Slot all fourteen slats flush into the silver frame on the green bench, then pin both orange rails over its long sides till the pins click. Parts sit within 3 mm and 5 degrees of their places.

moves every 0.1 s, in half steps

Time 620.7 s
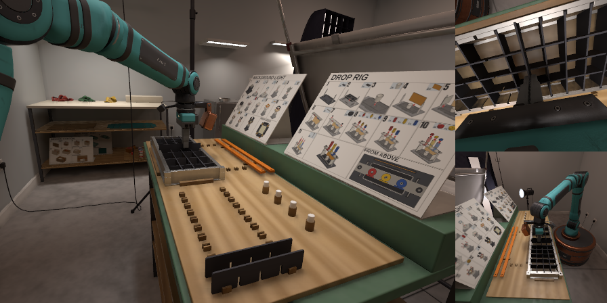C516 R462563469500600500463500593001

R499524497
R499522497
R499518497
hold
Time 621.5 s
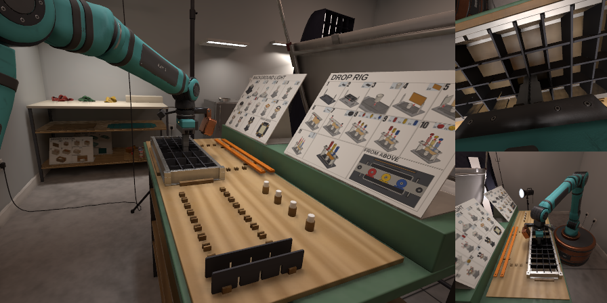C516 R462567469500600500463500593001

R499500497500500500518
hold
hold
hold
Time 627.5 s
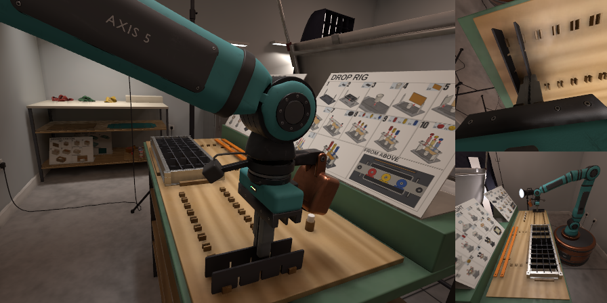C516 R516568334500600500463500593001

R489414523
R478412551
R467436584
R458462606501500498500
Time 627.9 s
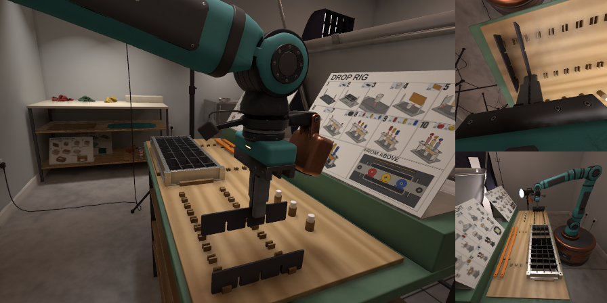C516 R513553341501600500463500593001

R453484619
R449494622
R449498624503500499500
R449500622
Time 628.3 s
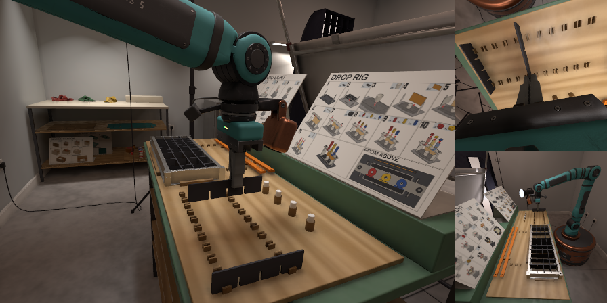C516 R504551363502600500463501593001

R449500622
R449500622
R449500624503500499500
R451500625
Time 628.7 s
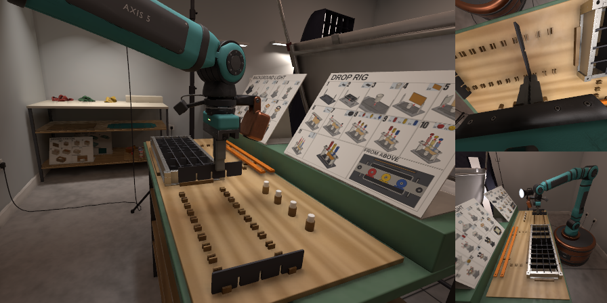C516 R495551386502600500463501593001

R451498623503500499500
R451500623
R449500622503500499500
R449500622
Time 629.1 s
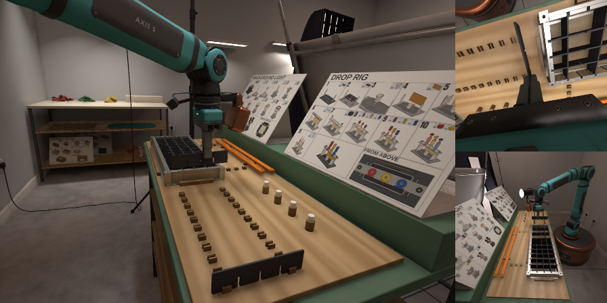C516 R486551409503600501463501593001

R449498622
R451500623
R451500623503500499500
R452502621
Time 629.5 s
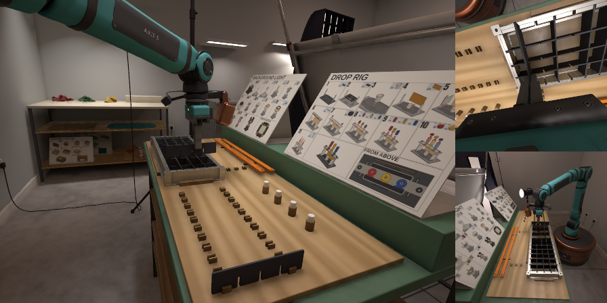C516 R477551431504600501463501593001

R454506611
R459512598
R471520572
R482522546
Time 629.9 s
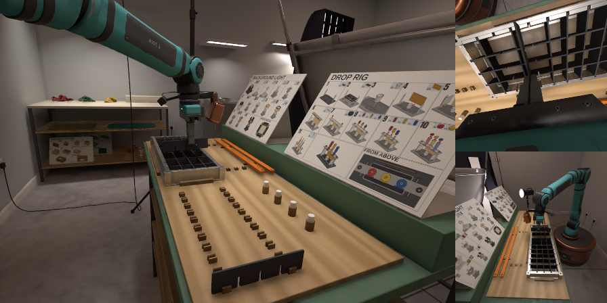C516 R470553450505600501463500593001

R492516520
R496504505
hold
hold
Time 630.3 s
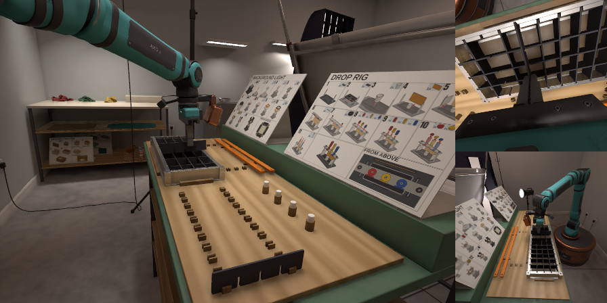C516 R469556453504600502463500593001

hold
hold
R501498496
hold
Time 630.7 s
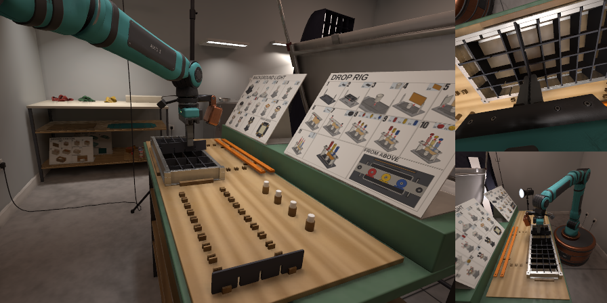C516 R469556453504600502463500593001

hold
hold
R500500496501500498500
R500504496
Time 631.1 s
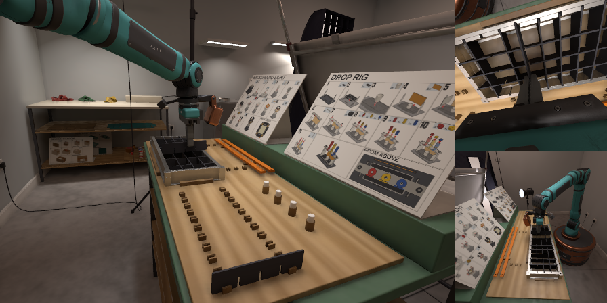C516 R469556453505600502463500593001

R500508496
R499510497
R497508497
R495504496
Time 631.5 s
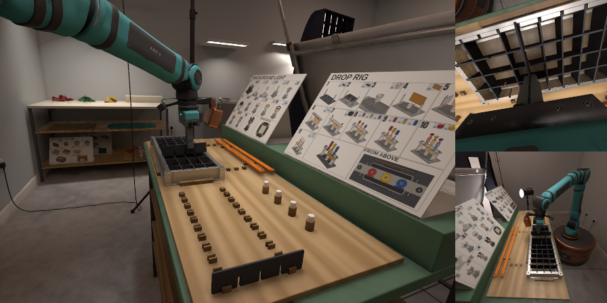C516 R469558452505600502463500593001

R495502496499500504500
R497504497497500507500
R501510498496500509500
R503516499
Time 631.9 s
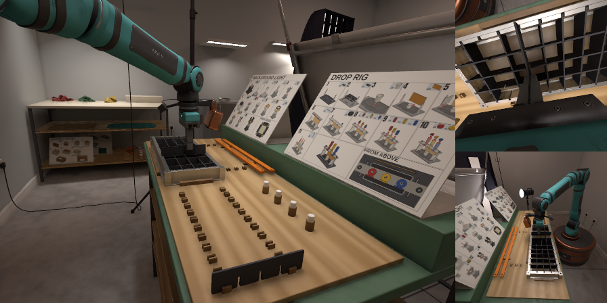C516 R469559452501600501463500593001

R503518499
R501520498
R499522497
R499524497
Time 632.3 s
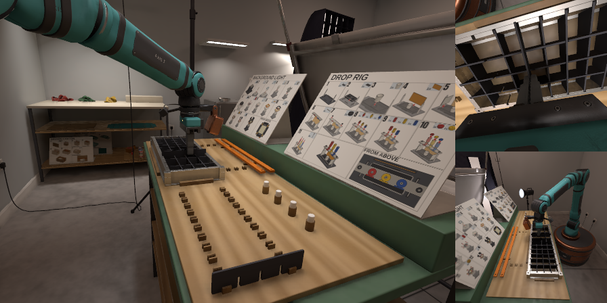C516 R469564452501600500463500593001

R499522497
R499518497
R499510497
hold
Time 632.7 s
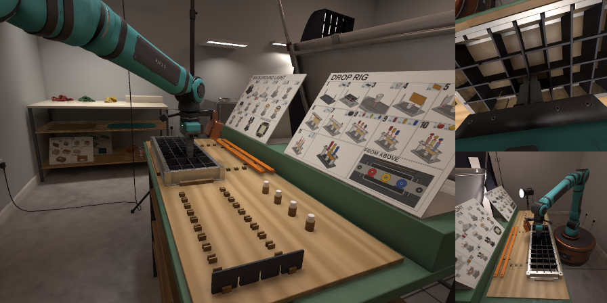C516 R469567452501600500463500593001

hold
R501502498500500500518
hold
R501500498
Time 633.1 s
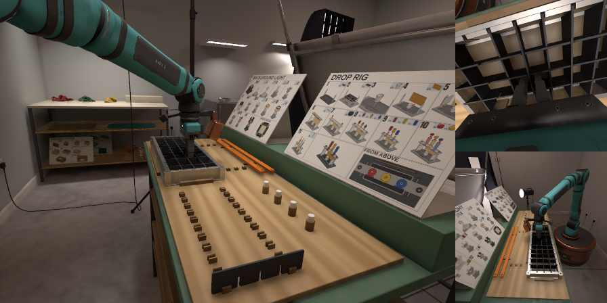C516 R469568452501600500463500593019

R499496497
hold
hold
hold
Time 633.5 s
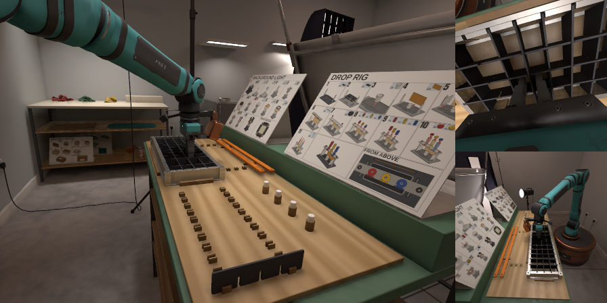C516 R469568452501600500463500593019

R500470496
R502446490
R514434458
R528446425
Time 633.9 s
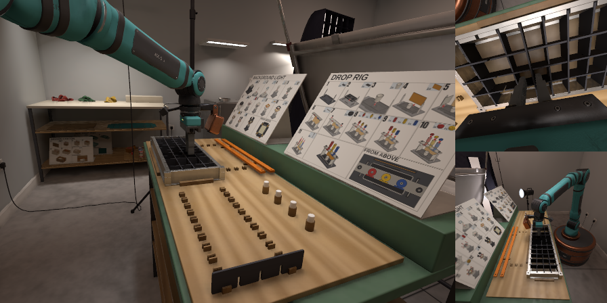C516 R470561450501600500463500593019

R541464398
R545482387
R545494382
R545498382
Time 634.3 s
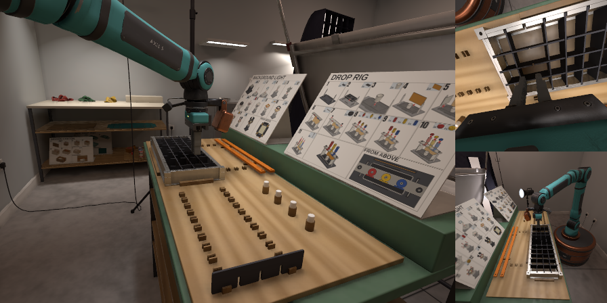C516 R477557431500600501463500593019

R545498382
R545498382
R545498382
R545496382
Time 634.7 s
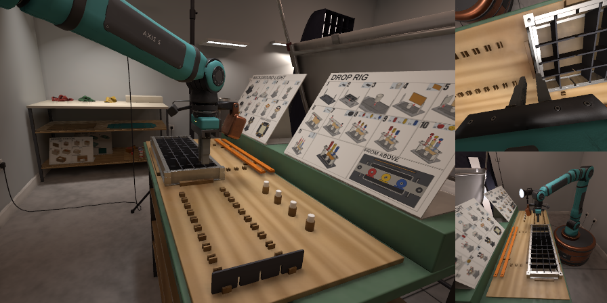C516 R486557410500600501463499593019

R546496383
R545498382
R546498383
R545498382
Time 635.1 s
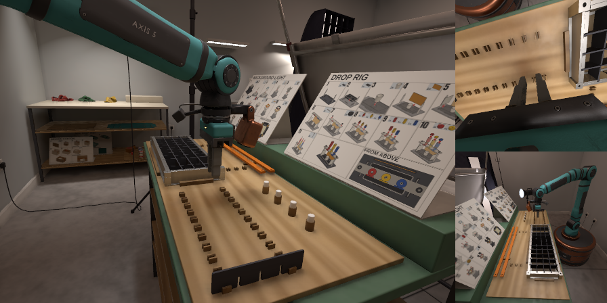C516 R494557388500600501463499593019

R546496383
R545498382
R546498383498500499500
R545498382
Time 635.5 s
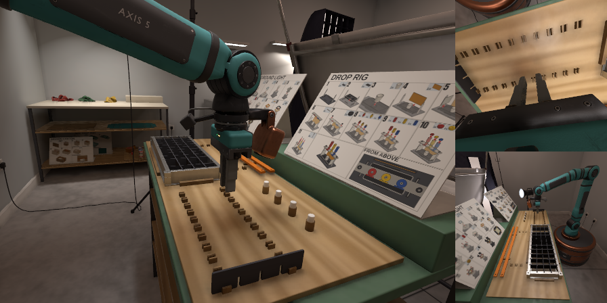C516 R503557367500600501463499593019

R546498383
R546496383
R546500383
R546504385
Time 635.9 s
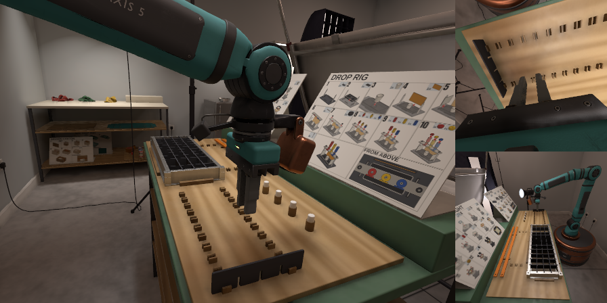C516 R511557346500600501463499593019

R542510394
R537516407
R526522433
R517524457
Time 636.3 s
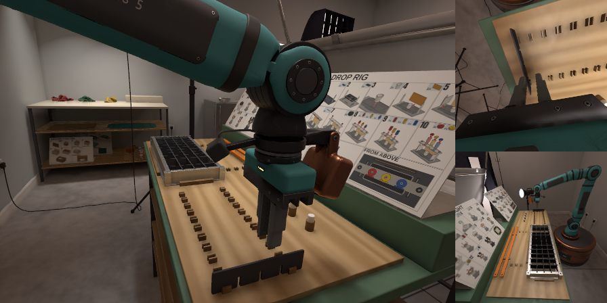C516 R517559330500600501463499593019

R507516481
hold
R498500499
hold
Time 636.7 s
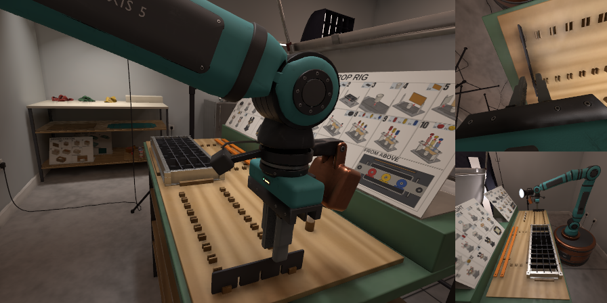C516 R519562326500600500463500593019

hold
hold
hold
R497498501
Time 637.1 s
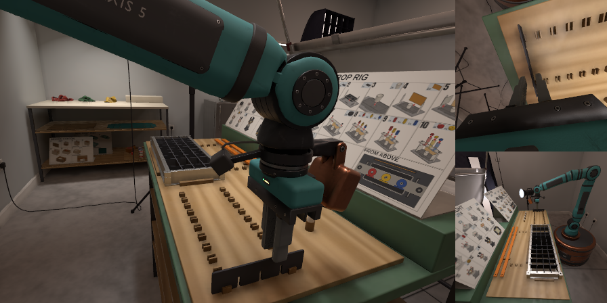C516 R519562326500600500463500593019

hold
hold
hold
R497510501
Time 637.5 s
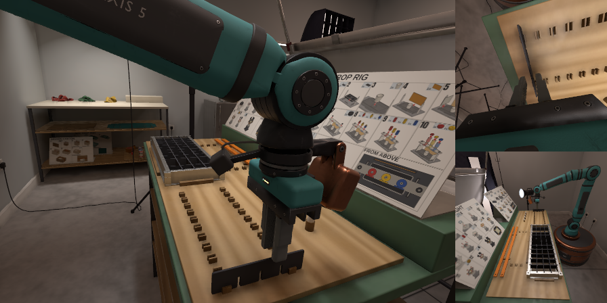C516 R519562326500600500463500593019

R497524501
R497532501
R498528499
R498516499
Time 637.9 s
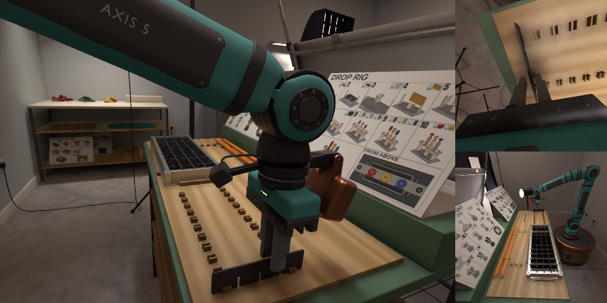C516 R519567326500600500463500593019

hold
hold
R498498499500500500480
hold
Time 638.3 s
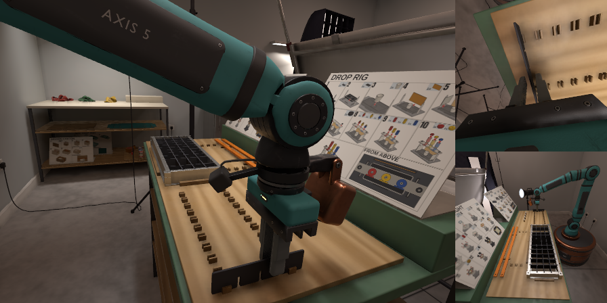C516 R519568326500600500463500593013

hold
hold
hold
hold
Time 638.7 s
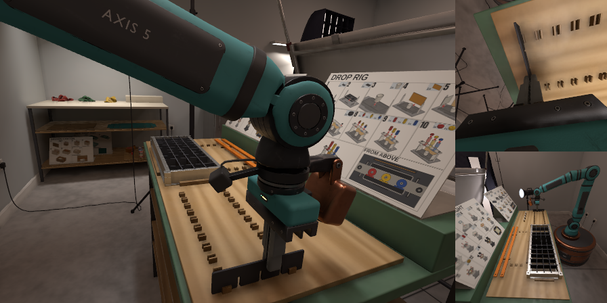C516 R519568326500600500463500593001

R498470499
R496440505
R488414525
R479412554
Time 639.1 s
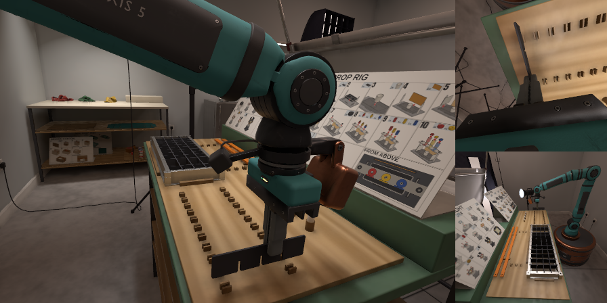C516 R518560328500600500463500593001

R466434586
R457462608
R450484620503500499500
R449494624
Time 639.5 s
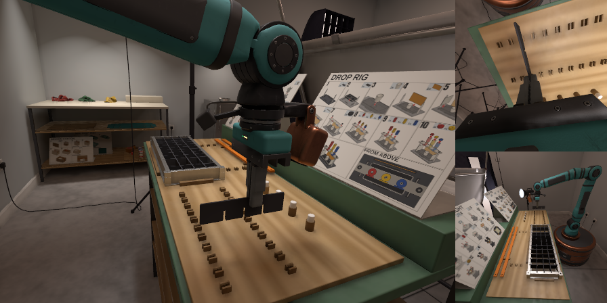C516 R511551345501600499463501593001

R446498625
R449500624503500499500
R449500624
R451500625503500499500
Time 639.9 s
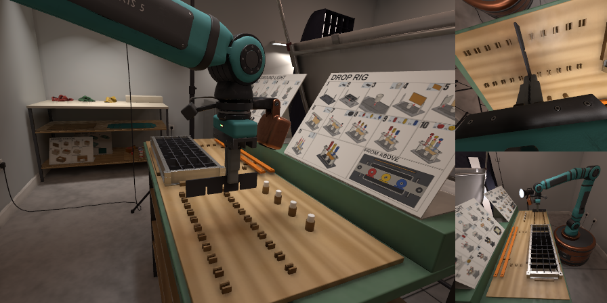C516 R502551368502600500463501593001

R451500625503500499500
R449500624
R449500624503500499500
R449498624
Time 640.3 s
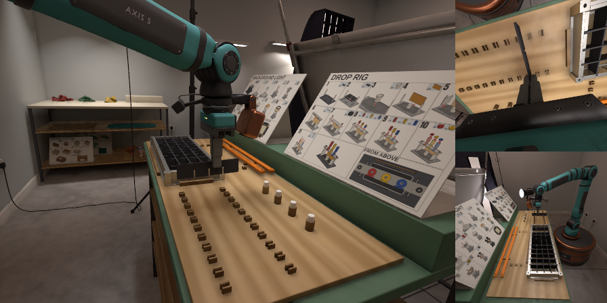C516 R493551391503600501463501593001

R449500624503500499500
R451500625
R451500625503500499500
R451502623
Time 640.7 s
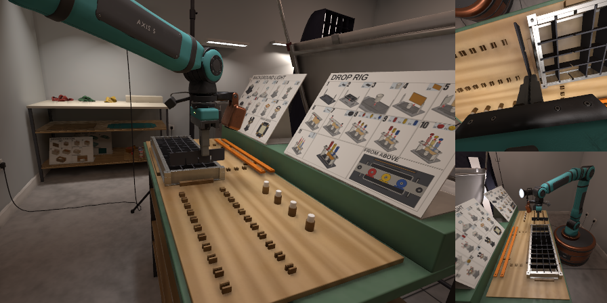C516 R484551414504600501463500593001

R452506614503500499500
R458512601
R469520574
R481524548
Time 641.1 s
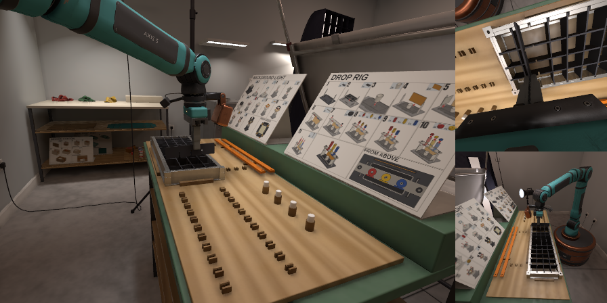C516 R476553433505600502463500593001

R492516520
R497506507
hold
hold
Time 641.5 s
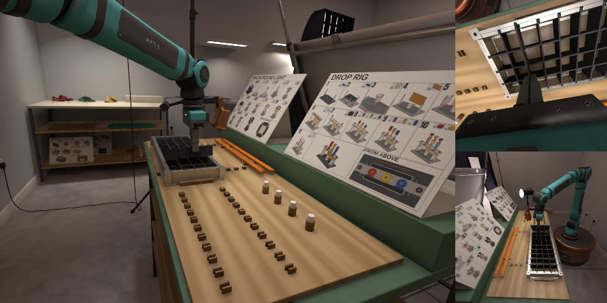C516 R475555436504600502463500593001

hold
hold
R500496496
hold
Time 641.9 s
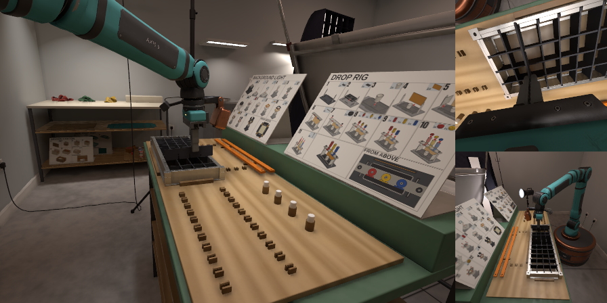C516 R475556436504600502463500593001

hold
hold
R500502496
R500504496
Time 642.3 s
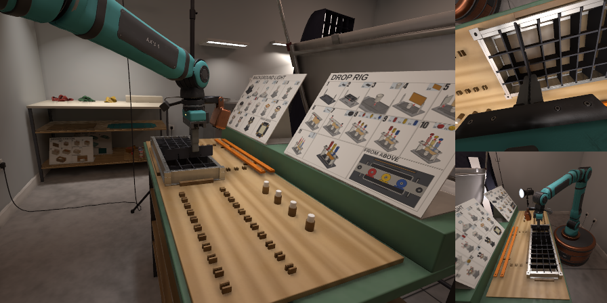C516 R475556436504600502463500593001

R500508496501500498500
R499510497
R497508497
R495504496500500500500
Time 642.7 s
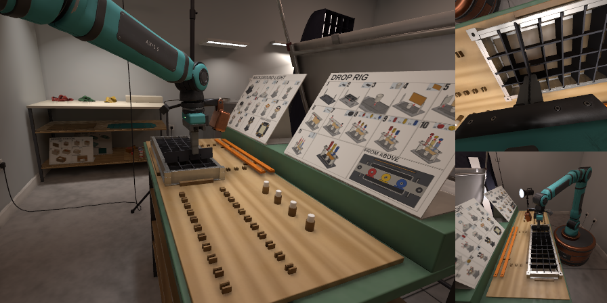C516 R475558436505600502463500593001

R495502496499500504500
R499506497497500507500
R501512498496500509500
R503516499
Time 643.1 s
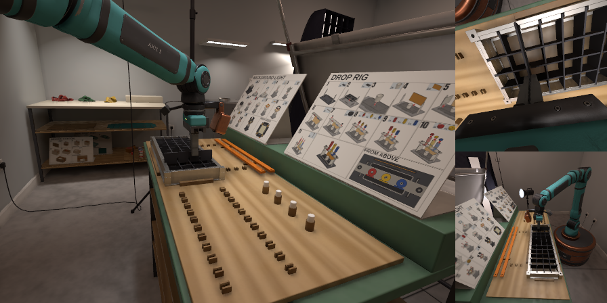C516 R475559436502600501463500593001

R501518498
R501520498499500502500
R501522498
R501524498
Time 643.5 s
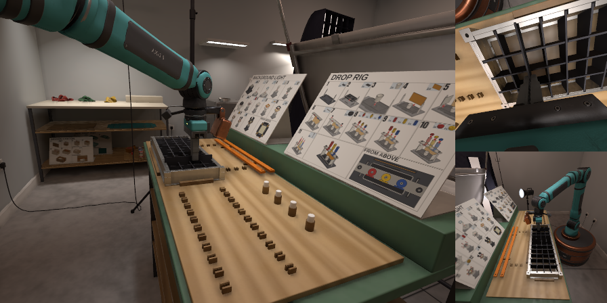C516 R475563436500600500463500593001

R499522497
R499518497
R499510497
hold
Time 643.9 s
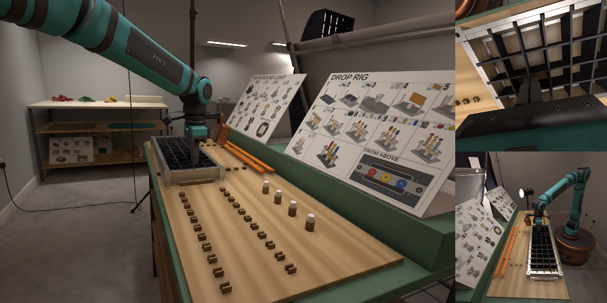C516 R475567436500600500463500593001

hold
R501502498500500500518
hold
hold
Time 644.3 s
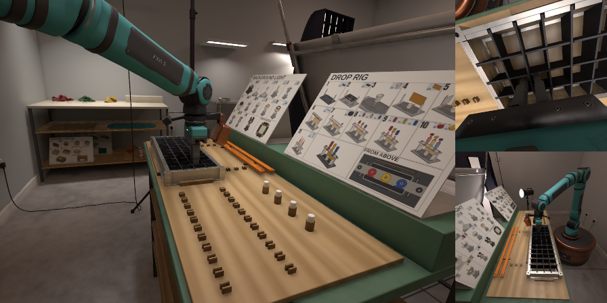C516 R475568436500600500463500593019

R499496497
hold
hold
hold
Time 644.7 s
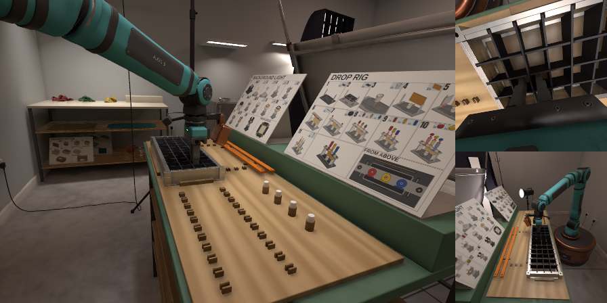C516 R475568436500600500463500593019

R500470500
R503444503500502500500
R512438518500514500500
R524454533500528500509
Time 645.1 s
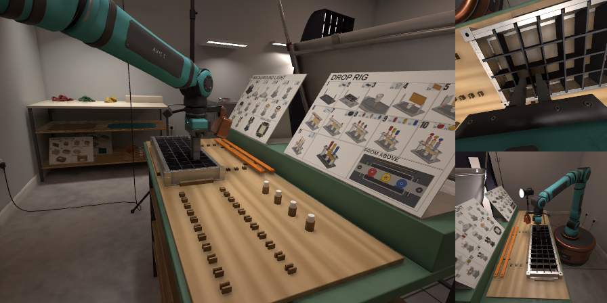C516 R476560437500600500466500594019

R532474546500540500500
R535482550500544500500
R533490551500544500500
R534492552500544498500
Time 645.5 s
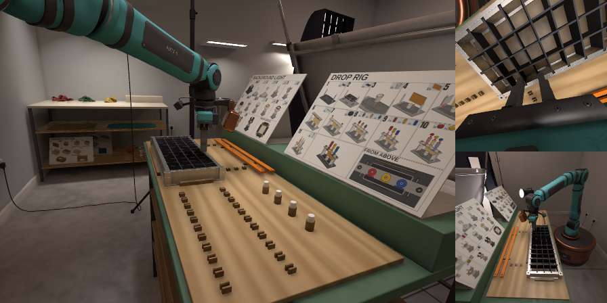C516 R482557446500600500491500600028

R534496551500544498500
R535496551500544500500
R535498550502544500500
R535498550502544500500
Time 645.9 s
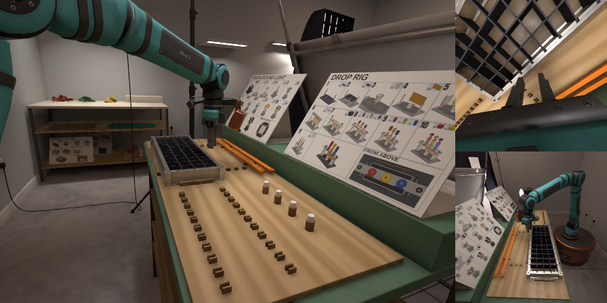C516 R488557455500600499516501599028

R532498551502544500500
R533498551500544500500
R535498551500544500500
R536498552500544500500
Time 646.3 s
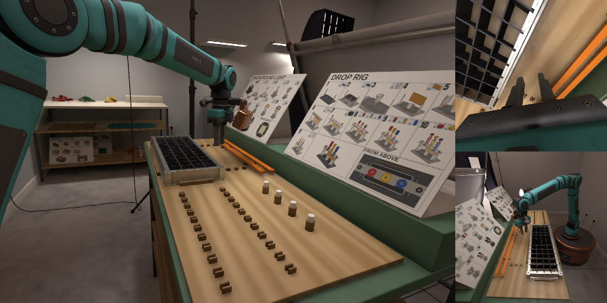C516 R495557466500600500546500589028

R534500552500544500500
R533504550500544500500
R533504550502544499500
R534506550502546499500
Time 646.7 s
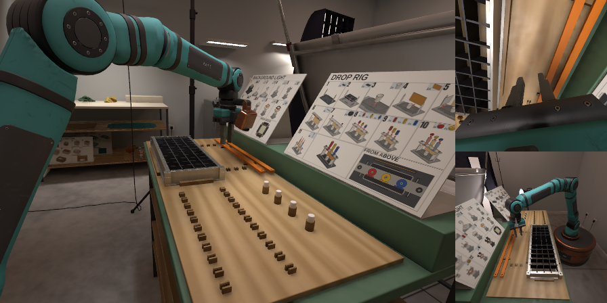C516 R501557474500600499567501574028

R533510549500546500500
R532516548500544500500
R528522542500540500500
R521526533503536499500
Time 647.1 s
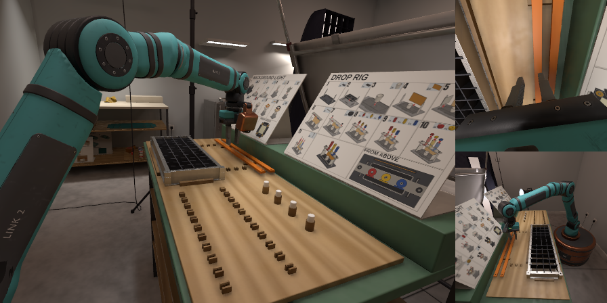C516 R508561485500600499587500550028

R513526521502528501500
R508522511500518500500
R503512503500510500500
hold
